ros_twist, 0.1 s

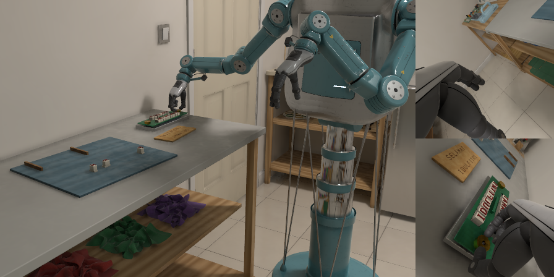R 144 -707 876, 0 0 -100, 100 10 0, 11, tips 18 28 106, 18 65 108, 6 44 74. L 469 56 1106, 0 0 -100, -100 0 0, 96, tips 15 12 123, 21 -106 124, 4 -106 125. Base. Camera 1576 752 1406, -71 -63 -31, -67 75 0

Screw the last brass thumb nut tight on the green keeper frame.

right_twist: {linear: {x: -0.006, y: -0.007, z: -0.005}, angular: {x: 0.00, y: -0.02, z: -1.99}}
right_gripper: {position: 0.007}
right_thumb: {thumb_x: 0.004, thumb_y: 0.035, thumb_z: -0.012}
right_index: {index_x: 0.011, index_y: -0.028, index_z: -0.014}
right_middle: {middle_x: 0.000, middle_y: -0.001, middle_z: -0.027}
left_twist: {linear: {x: 0.000, y: 0.000, z: 0.000}, angular: {x: 0.00, y: 0.00, z: 0.00}}
left_gripper: {position: 0.096}
left_thumb: {thumb_x: 0.000, thumb_y: 0.000, thumb_z: 0.000}
left_index: {index_x: 0.000, index_y: 0.000, index_z: 0.000}
left_middle: {middle_x: 0.000, middle_y: 0.000, middle_z: 0.000}
cmd_vel: {linear: {x: 0.000, y: 0.000}, angular: {z: 0.00}}
